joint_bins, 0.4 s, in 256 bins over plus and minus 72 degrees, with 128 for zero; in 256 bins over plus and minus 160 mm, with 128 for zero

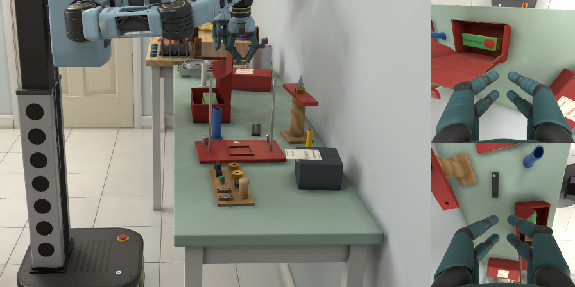R joints 94 22 -79 75 89 -97 -121, 557 -80 235, 9 7 -99, -99 11 -8, 13, tips 18 -15 131, 19 15 131, -19 14 131, -19 -15 131. L joints 79 52 -64 92 97 -94 -43, 517 213 213, 3 -31 -95, -11 94 -31, 14, tips 19 15 131, 19 -15 131, -19 -14 131, -19 14 131. Torso joints 655. Base. Camera 307 -1964 644, 8 93 -35, 100 -8 2

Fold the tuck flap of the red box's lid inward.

131 88 128 82 124 128 120 31 128 128 128 128 128 128 128 128 128 128 128 128 128 122 129 112 133 124 149 31 128 128 128 128 128 128 128 128 128 128 128 128 128 128 128 128
